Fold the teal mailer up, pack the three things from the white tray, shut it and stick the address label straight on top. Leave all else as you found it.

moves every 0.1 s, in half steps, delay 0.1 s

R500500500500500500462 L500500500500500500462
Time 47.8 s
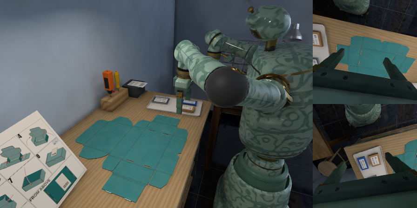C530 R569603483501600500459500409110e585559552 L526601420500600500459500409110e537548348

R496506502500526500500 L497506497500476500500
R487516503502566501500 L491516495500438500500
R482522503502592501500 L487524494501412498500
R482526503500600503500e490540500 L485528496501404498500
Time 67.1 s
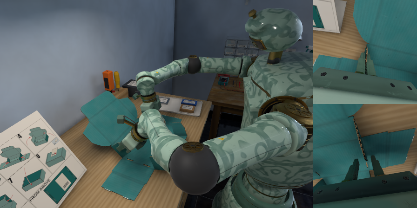C530 R495638436519598492539500592034e543578483 L460633394438574526539501592002e515573313

R452502520509500520500
R481500508
hold
hold
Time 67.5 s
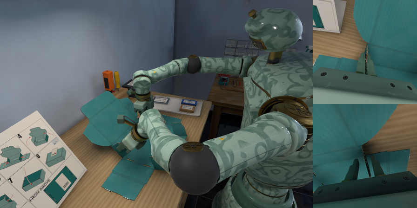C530 R484639441505600499539500592034e543577481 L460633394438574526539501592002e515573313

R505498497498502499496
R507498495498504496466
R505498497498504496500
hold
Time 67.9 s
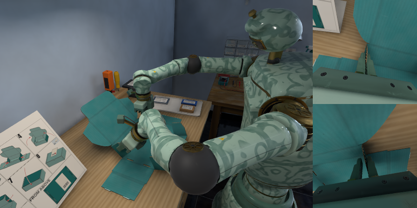C530 R485638441506600498541499591002e543577481 L460633394438574525539501592002e515573313

hold
L504508501501500498528
hold
hold
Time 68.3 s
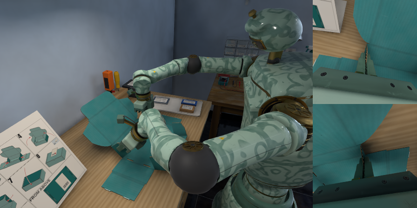C530 R485638441506600498541499591002e543577481 L461633394438574525539501592008e515573313

hold
L505490497500500497500
L529454487495496481500
L559418478489486463540
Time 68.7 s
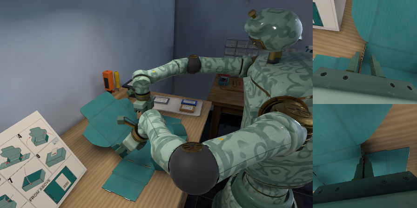C530 R485638440507600497541500591002e543577480 L461634394439575525539500592030e515573313

L581424483495462452540e504430514
L589452495503434448540e493446533
L591476502506412448517
L594486505508402449500
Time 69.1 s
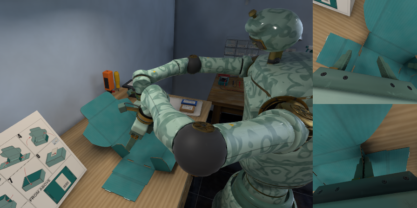C530 R485638440507600497541500591002e543577480 L476620391460591511513493599072e516561315

L596494506509398451500
L593506506508400455500
L591538505507406467500
R500502500502500504500 L587574504505416478500
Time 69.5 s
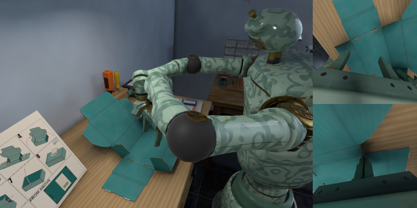C530 R485638440507600497541500591002e543577480 L495619391490600500443495582080e514561320

R503504500505500512500 L571606501503434490500e493566496
R505506497508500519500e507508529 L551616501501452496500
R504508498 L528576500501474498500
R501508498502500504500 L510530500
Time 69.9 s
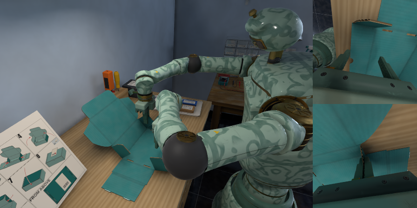C530 R486638440500600500541500591002e543577484 L509639392500600500410500544080e512573320

L500502500500500500500
hold
L498500499
L494506495
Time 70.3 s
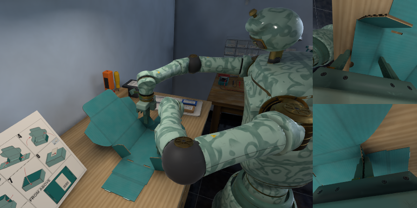C530 R486638440499600501541500591002e544577484 L511642392500600500409500541080e512576321

L489510491
R501508498 L488502496
R503508497 L490490500
L491480505
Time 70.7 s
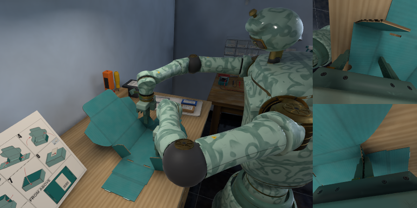C530 R486638440498600501541500591002e544577484 L509644391500600500409500541080e512576320

L486476507
R503508497500500500500 L483472512
L479470514
L475472515
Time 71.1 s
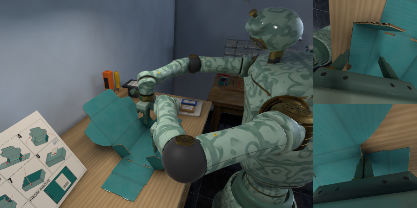C530 R486638440498600502541500591002e544577484 L507639392501600499409501541081e512574321

L470476517
L468480517
L465484521
L465488521
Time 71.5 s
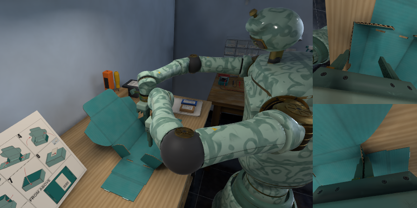C530 R486638440498600502542499591002e544577484 L502634394501600499409501541081e511571323

L470492517
L495496503
L519498492500500503467
L531498487
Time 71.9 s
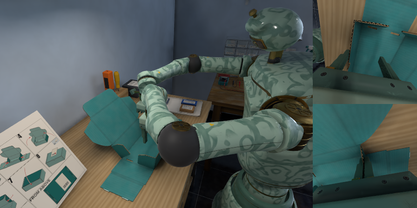C530 R486638440498600501542500591002e544577485 L498633397501600500409501541075e510570325

L531498487502500501460
L519498492501498498460
L507498498500498500480
L502498501500500500500
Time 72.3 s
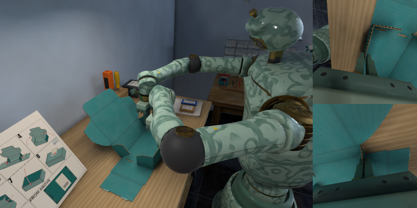C530 R486638440498600501542500591002e544578485 L503632394500600500409500541006e511571323

R503508497500498500500 L499500502
R504510498502498507500 L499508502
R505510497506498515500 L499514502
R508510496512500523500 L500516500
